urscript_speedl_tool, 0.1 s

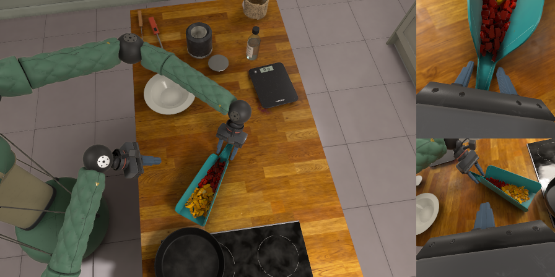R -199 1045 403, 74 64 21, 27 0 -96, 0. L 46 1225 502, -24 87 -44, -88 0 47, 52. Camera 1240, -2 91 42, 100 2 0

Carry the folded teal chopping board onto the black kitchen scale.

speedl(in_tool([0.000, 0.000, 0.000, 0.00, 0.00, 0.00]), a=5) # right
rq_move(255) # right
speedl(in_tool([0.000, 0.000, 0.000, 0.00, 0.00, 0.00]), a=5) # left
rq_move(171) # left
